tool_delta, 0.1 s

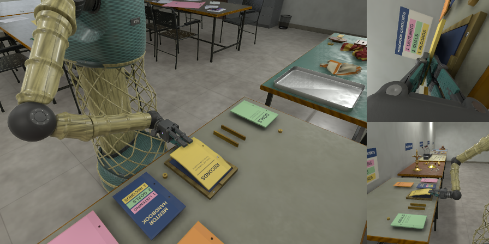R 11 601 636, 68 -3 -73, 2 100 -2, 6. Base. Camera 653, 0 61 79, 100 0 0

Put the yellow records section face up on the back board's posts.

R500502499499500500494 B500500500
